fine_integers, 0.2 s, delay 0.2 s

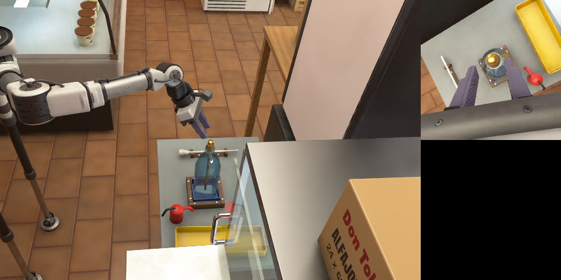R 886 -135 330, 52 -11 -85, -20 -98 0, 38. Camera 811 -1041 1196, 8 70 -71, 100 -2 8
88591,-13521,33027,29543,-2959,8396,3791

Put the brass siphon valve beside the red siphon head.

89259,-13682,31863,29554,-3096,8468,3392
